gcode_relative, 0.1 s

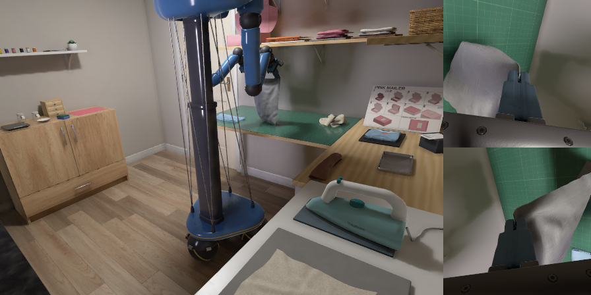R 503 -144 1166, 65 -1 -76, -76 0 -65, 2. L 503 83 1166, 66 -1 -75, 75 0 66, 2. Base. Camera -1202 -1094 1380, 70 62 -36, 65 -76 -6

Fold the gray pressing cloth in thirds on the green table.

T1 G91 G1 X9.6 Y4.5 Z14.4 A0.0 B-2.9 C0.0 S5.0
T2 G91 G1 X9.5 Y3.6 Z15.0 A-0.1 B-3.2 C0.0 S4.6
